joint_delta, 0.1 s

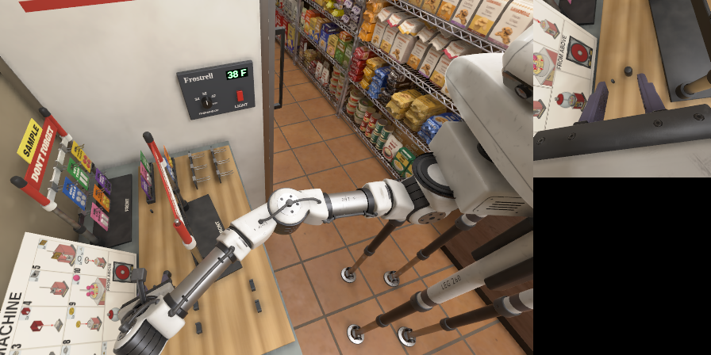R joints -7 97 -100 47 60 -103 104, 915 217 1017, 37 -59 -72, -82 -57 4, 44. Torso joints 668. Base. Camera 608 378 1683, 5 -62 -78, -100 -7 -1

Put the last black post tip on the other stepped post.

R460455481398488513539500 T499
